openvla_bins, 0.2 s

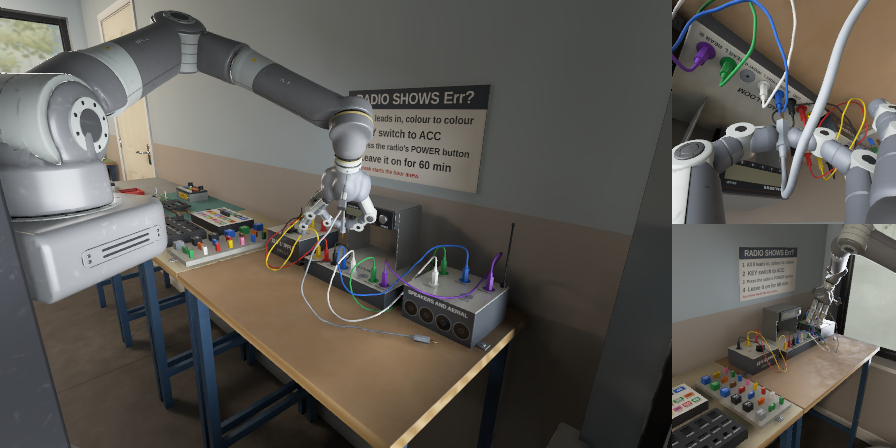R 16 7 908, -5 76 65, -98 -14 10, 6, tips 0 -17 157, 30 98 175, 0 13 160, -30 98 175. Base. Camera 1323, 1 -96 -29

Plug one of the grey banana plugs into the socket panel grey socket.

164 133 136 131 126 123 0 128 129 127 128 127 128 128 128 128 128 127 128 128 128 128
